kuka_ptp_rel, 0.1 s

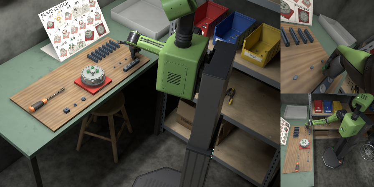R joints 5 36 96 -93 78, 441 -468 889, 0 0 -100, 20 -98 0, 5, tips 15 32 124, 16 59 125, 6 44 69, -10 41 61. Torso joints 789. Base. Camera -230 1237 2317, 25 -68 -69, -93 -37 4

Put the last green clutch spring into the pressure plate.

PTP_REL {A1 0.47, A2 0.20, A3 0.50, A4 -1.57, A5 0.70}
GRIP(0.0)
SET_middle({middle_x 0.0, middle_y 0.1, middle_z -1.8})
